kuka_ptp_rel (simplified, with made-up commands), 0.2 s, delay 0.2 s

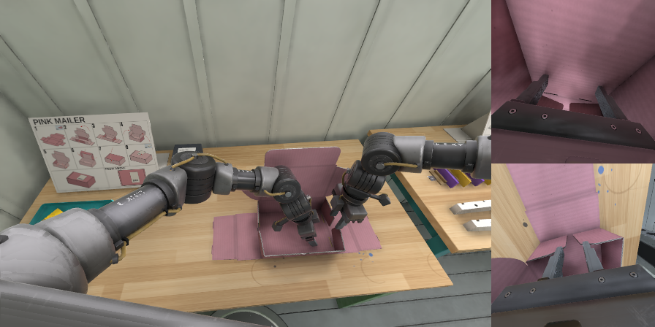R joints 87 33 -116 103 -64 -3 57, 459 -243 89, -9 3 -100, -98 -20 8, 37. L joints 62 -9 -99 70 -49 -21 78, 446 -173 18, 8 -42 -90, 98 19 0, 90. Torso joints 821. Base. Head 8 49. Camera 124 12 714, 65 9 -76, 14 -99 0

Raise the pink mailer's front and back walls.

R: PTP_REL {A1 -0.09, A2 -0.03, A3 -0.02, A4 -0.06, A5 0.05, A6 -0.05, A7 -0.03}
R: GRIP(37.3)
L: GRIP(90.3)
